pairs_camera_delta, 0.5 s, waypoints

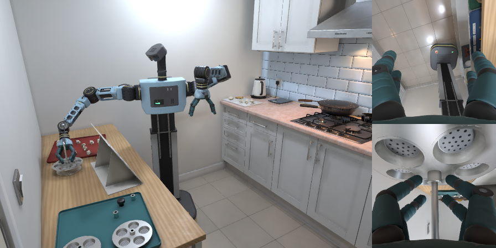R -716 215 1513, 29 86 -42, 93 -15 34, 34, tips 19 -25 131, 19 26 131, -19 22 130, -19 -22 130. L 91 -66 1405, 3 94 33, -98 9 -18, 112, tips 19 66 131, 19 -66 131, -19 -66 131, -19 66 131. Base. Camera 760, -3 -94 -33

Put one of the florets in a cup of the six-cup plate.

R: position x=-12 y=-25 z=+21 rotation rx=-0.7 ry=+0.4 rz=+0.3 grip=-1 thumb thumb_x=+0 thumb_y=-1 thumb_z=+0 index index_x=+0 index_y=+0 index_z=+0 middle middle_x=+0 middle_y=+3 middle_z=+1 ring ring_x=+0 ring_y=-3 ring_z=+1 | L: position x=+0 y=+0 z=+0 rotation rx=-0.1 ry=+0.0 rz=+0.0 | base forward=+0 left=+0 turn_left=+0.0
